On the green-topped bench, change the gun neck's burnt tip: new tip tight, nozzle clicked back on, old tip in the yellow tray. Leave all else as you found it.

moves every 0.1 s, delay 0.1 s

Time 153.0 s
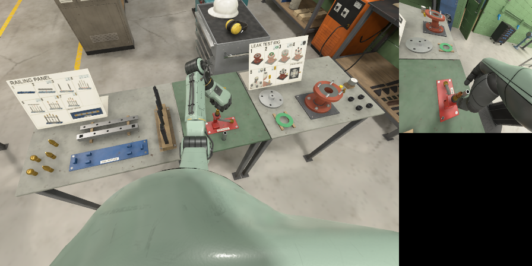C559 R529676400499598522592509462026t519525649i519588650m508552589r487548580e500641310

R510500479510488499500
R514504473510488499500
R515507471510488498500
R514514472511488498500
R512522475511487499500
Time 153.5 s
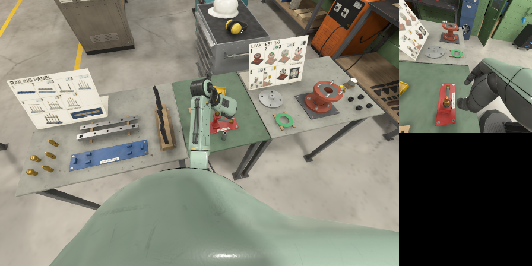C559 R534676389496593537598511484026t519525649i519588650m508552589r487548580e502654290

R511526477511486498500
R510531480512486498500
R509536483512486499500
R508537484511487499500
R507537485511487498500
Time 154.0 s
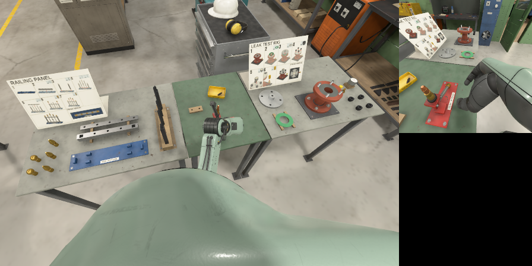C559 R540693378484582554598509516026t519525649i519588650m508552589r487548580e502664254

R507539486512487498500
R507537487511488499500
R506532488509490499500
R505523492507493499500
R503512496
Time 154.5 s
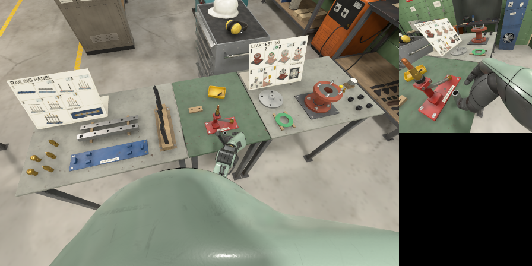C559 R543711371473572564592501539026t519525649i519588650m508552589r487548580e498664241

R502503499501500500500
hold
hold
R497507506i500501500
R494514512t501506499i501495499m500500499r500500499
